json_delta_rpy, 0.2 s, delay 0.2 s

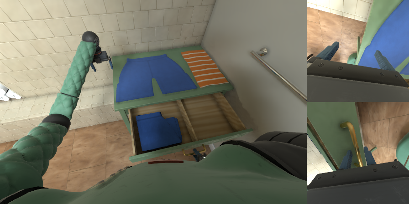R 215 -305 734, 74 0 -67, -67 -1 -74, 36. L 866 192 963, 0 0 -100, 0 -100 0, 110. Base. Camera 126 -15 1535, 55 -12 -83, -21 -98 0

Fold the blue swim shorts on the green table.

{"right": {"position": {"x": -3.5, "y": 0.4, "z": 3.4}}, "left": {"position": {"x": -0.2, "y": 1.4, "z": -0.1}}}
